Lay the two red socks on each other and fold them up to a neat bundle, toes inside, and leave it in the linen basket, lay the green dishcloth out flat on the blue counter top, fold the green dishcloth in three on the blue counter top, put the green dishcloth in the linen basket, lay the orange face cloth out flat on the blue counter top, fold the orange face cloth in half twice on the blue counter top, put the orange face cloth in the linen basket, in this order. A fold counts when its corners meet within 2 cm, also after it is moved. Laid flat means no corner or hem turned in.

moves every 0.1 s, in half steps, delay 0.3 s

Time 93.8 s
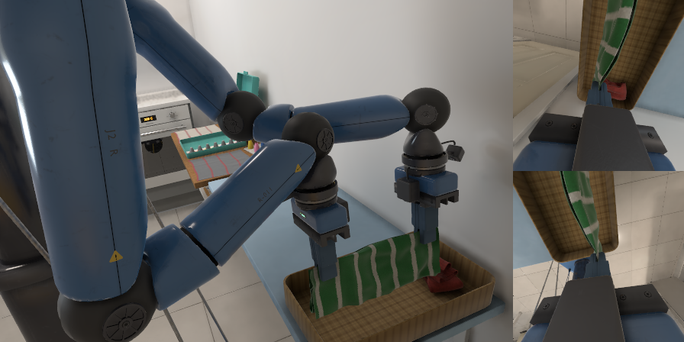C523 R518596359507599489534487407003e454560318 L566596376504599487466513593003e488538410

hold
hold
hold
B500500500
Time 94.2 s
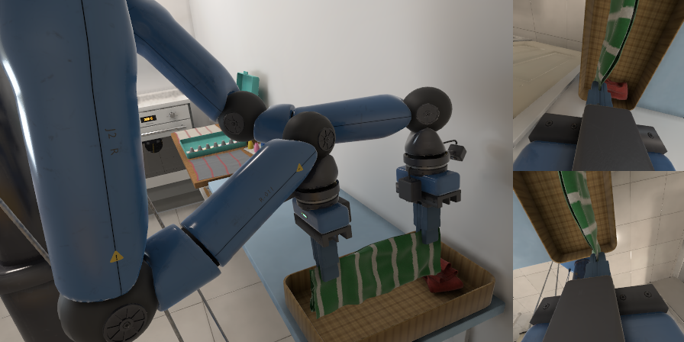C523 R517595360508599489533487407003e453560318 L565595377504599487466514593003e488538411

hold
hold
hold
hold
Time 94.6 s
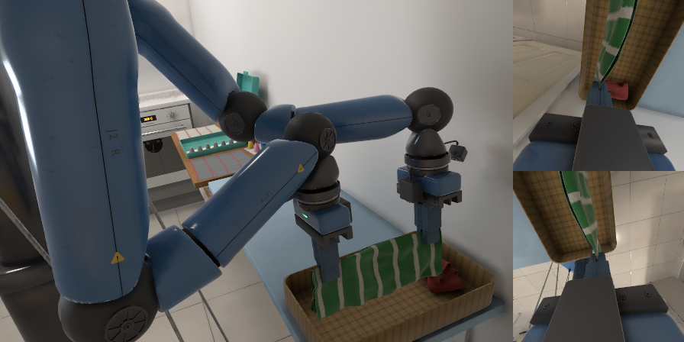C523 R518596359507599489533487407003e453560318 L566596376504599487466514593003e488538411

hold
R504520497496500501500 L502520500498500498500
R504540497492500501500 L504542499493500497500
R502562502486500500500 L503564504489500496500
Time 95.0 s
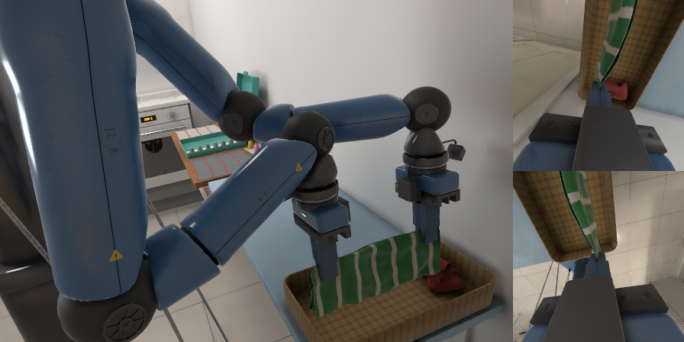C523 R518595360508599489533487407003e453560318 L566595377504599487466514593003e488538411

R499578508483500497500 L501576508485498494500
R494580515485500496500 L496578515485498492500
R491572522487500496500 L492572524487500494500
R488562528489500496500 L489564530489500494500
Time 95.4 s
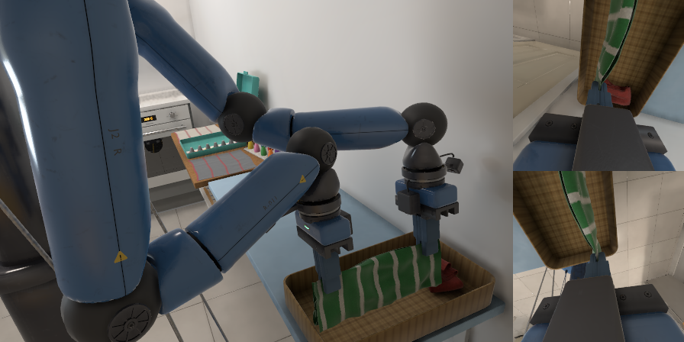C523 R518606359507598481534479408003e455560318 L566606377506598481466520592003e487540413

R487554534489500496500 L487554533489500494500
R489544532491500495500 L487546533489500496500
R488534528491500497510 L488536528489500498510
R494520515494500499509 L494520515493500497509
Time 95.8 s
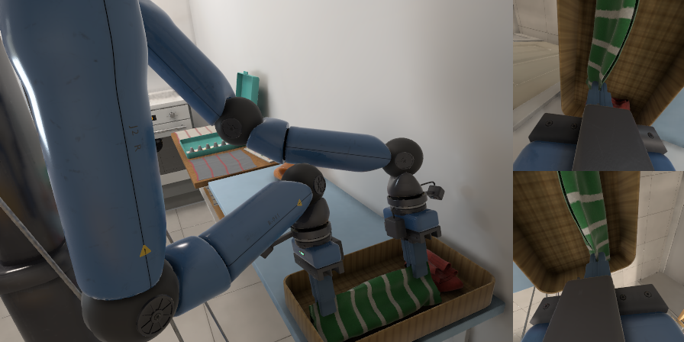C523 R516622365511595470533469411003e461561321 L564622383511595471467531589003e483544418

R498508502498500498520 L500506502498500498520
R500500498
R498496500502500500511 L498498498500502500521
R496494511504500501500 L494494511502500500500
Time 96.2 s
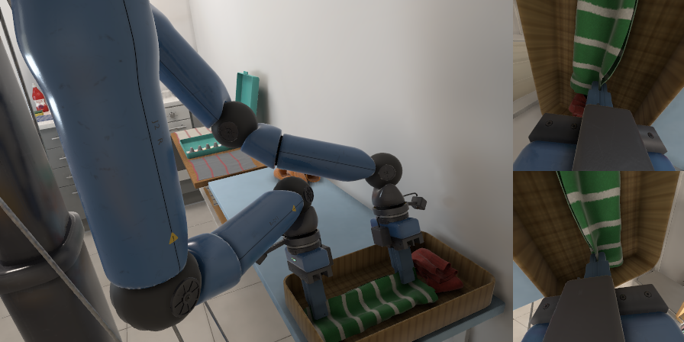C523 R515628370513593465532463413013e464561324 L563628387513593465467537587003e482545421

R491488522507500503510 L492488524506500501500
R495468519511500504500 L493470517513500506500
R499450504519500507521 L499448504520500509523
R505442483530500511500 L506440485530500511500
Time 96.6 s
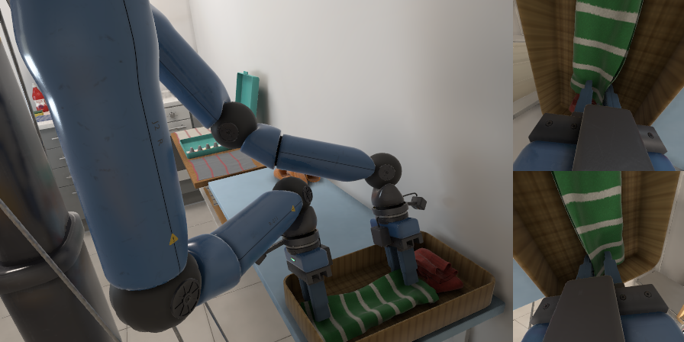C523 R514628371512594467532465412026e464561324 L562628389513593467467536588024e480546422

R509442470537500514520 L511440470539500514522
R509452470534500513500 L511450468534500513500
R508466476526500508500 L508464476526500510500
R504482489513500504500 L505482491515500506500
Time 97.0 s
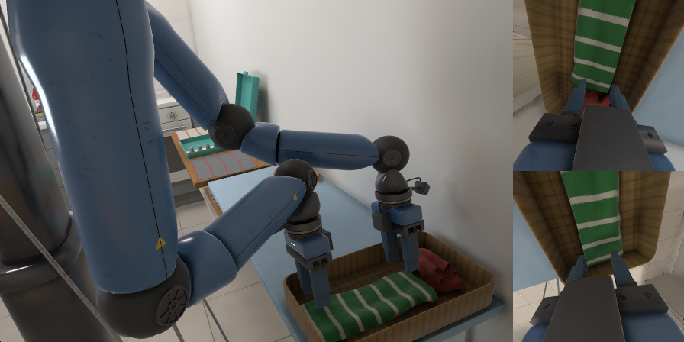C523 R514617371506599484534483407054e457560319 L562617389506599484466517592054e484542415

L502494500
hold
hold
hold
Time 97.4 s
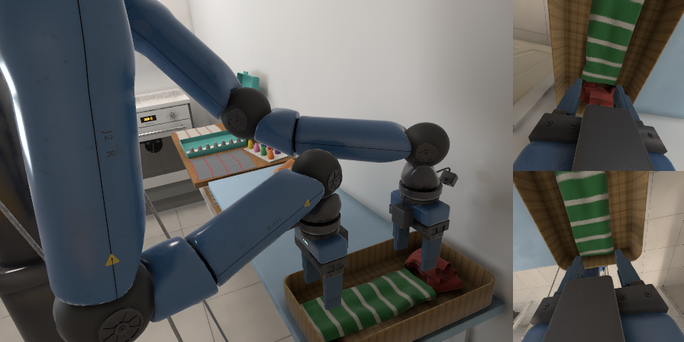C523 R516610366500600501535501406060e452559318 L564610384500600501465499594060e490536410

hold
hold
hold
R509488505500494500500 L494488511500490500500
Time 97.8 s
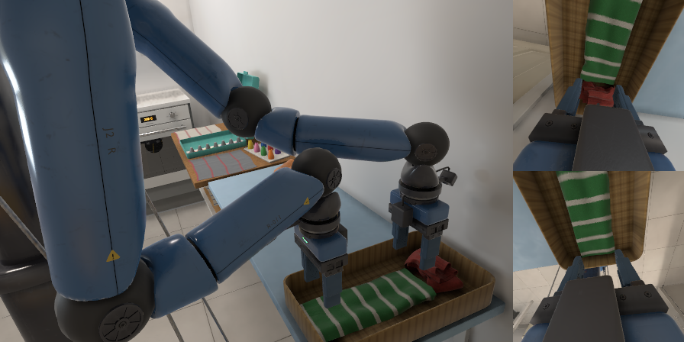C523 R516610367500600500535500406060e453559318 L564611384500600501465499594060e490536410

R520476509500488500500 L487474522500476500500
R533466515500480500500 L483466535498458500500
R542466519502472498504 L479466546498442500504
R544478523503470495500 L478476550498432502500
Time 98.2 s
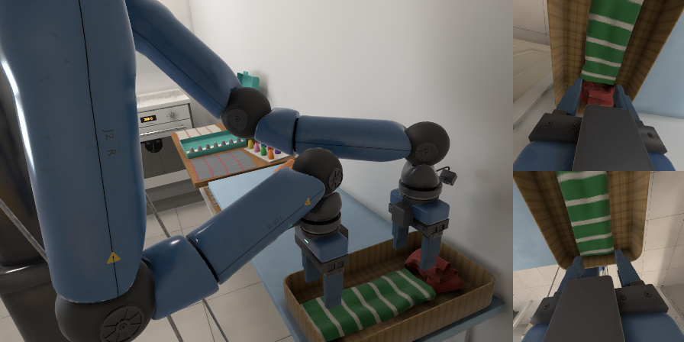C523 R517609367500600500538500407060e455560320 L563609386500600501460499592060e487539411

R542494523503470493507 L478490552499424504507
R538502524503470493500 L480500550498422502500
R536506524505472493508 L482504550498422502503
R536508524507472493500 L482506550496422503500
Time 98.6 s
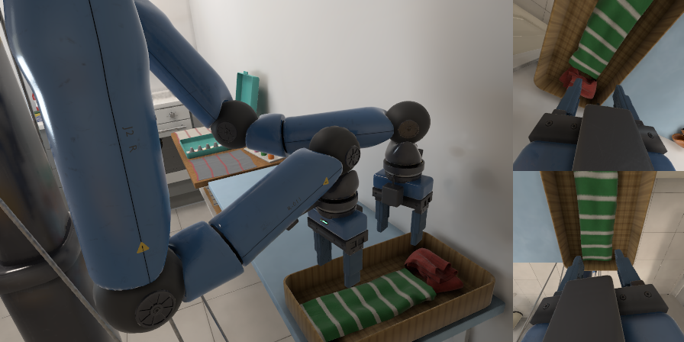C523 R526603372502600502556501417060e462561325 L558603396499600499423500564061e481545418

R536510524507470493504 L482506550496422501503
R534510525507470495500 L482506552496422499500
R536508524507472495503 L482506552496420499503
R536508524507472495500 L482506550498420500500
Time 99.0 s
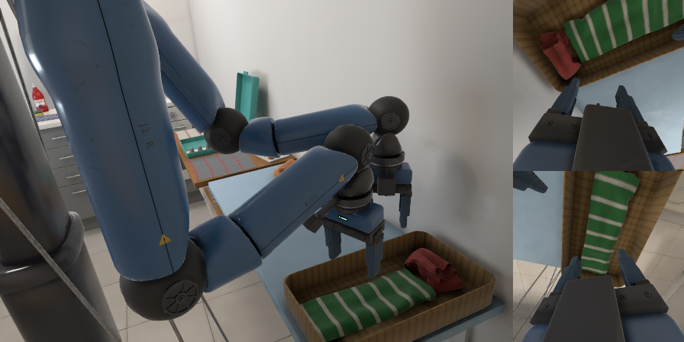C523 R535605377506600507573500432074e467561329 L554604407499600496400500509073e475549423

R536508524507472495503 L482506550498422500504
R536508524507472495500 L482506550498422498500
R536508524507470495503 L482506550497422496503
R534508525508470497500 L482506550497422496500
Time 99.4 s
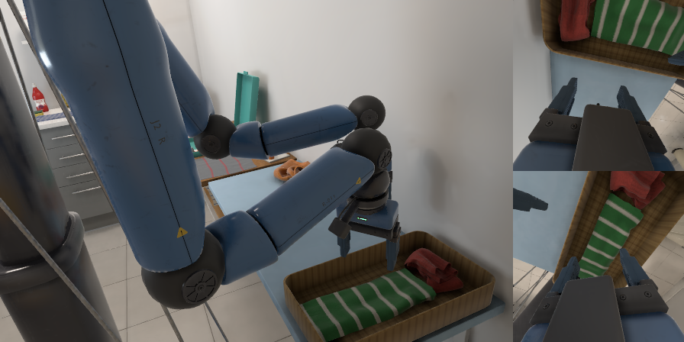C523 R543607383507599514586501450080e472561332 L550605418503600494413500450080e468553428

R534508525510472496503 L482506550499422496503
R536508524510472496500 L482506552499422496500
R536508522508472499503 L482504550499422496503
R534508523508472499500 L483504547500426498500
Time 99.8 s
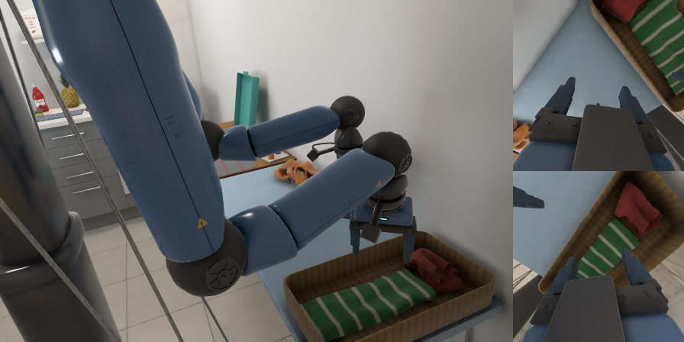C523 R551609388506597522596500471086e479560336 L546606429509599496457500410086e460556431

R530508521508474499500 L485506543500432498500
R523506515506482499500 L489504530502448498500
R516502510504488499500 L493502521502468498500
R507500505 L496500511500484498500
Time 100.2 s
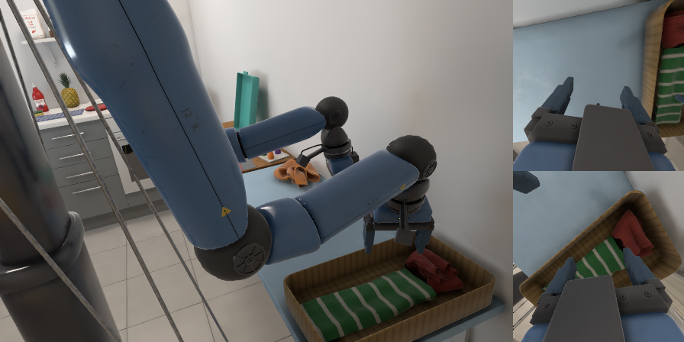C523 R558611394502596529600500492089e488558340 L542607440512599502513500401089e455558433

hold
hold
L500500498
hold
